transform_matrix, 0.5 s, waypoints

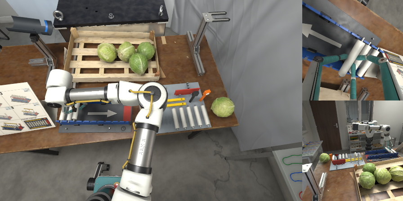R 514 149 96, -1 23 -97, -4 97 23, 25, tips 0 -23 199, 13 10 198, -13 10 198. Base. Camera 227 -263 868, 41 -2 -91, 3 -100 3
matrix: -0.999 -0.040 -0.010 0.514 -0.041 0.972 0.232 0.149 0.000 0.232 -0.973 0.096; gripper: 0.025; thumb: 0.000 -0.023 0.199; index: 0.013 0.010 0.198; middle: -0.013 0.010 0.198
base: 0.000 0.000 0.000

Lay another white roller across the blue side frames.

matrix: -0.999 -0.041 -0.005 0.514 -0.041 0.970 0.240 0.151 -0.005 0.240 -0.971 0.091; gripper: 0.011; thumb: 0.000 -0.016 0.197; index: 0.010 0.006 0.197; middle: -0.010 0.006 0.197
